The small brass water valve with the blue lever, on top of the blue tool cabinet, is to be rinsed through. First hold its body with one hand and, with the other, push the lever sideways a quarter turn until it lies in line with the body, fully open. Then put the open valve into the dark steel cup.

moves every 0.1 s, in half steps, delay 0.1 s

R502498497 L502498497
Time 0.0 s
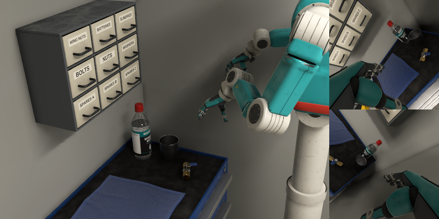C527 R560645590500600500410500544063t510492581i514569582m503570583r492570580l481569568e628601571 L531651523500600500590500456064t510508581i514431582m503430583r492430580l481431568e558619461

hold
Rr500493501l500499501
Ri501500500m501500500r500472496l501484505 L500500496
Ri502500500r501460481l504464497
Rm501500500r502465465l505459479
Rm501500500r502482467l504472470
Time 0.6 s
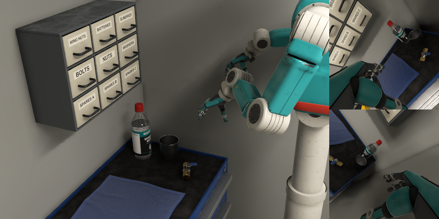C527 R560645590500600500410500544063t510492581i515569582m503570583r492544577l483553572e628600571 L531652523500600500590500456064t510508581i514431582m503430583r492430580l481431568e558619461

Rr501496480l501492475
Rl500500487
Rl500500497
Rl500500499 Lt500501500i500498500
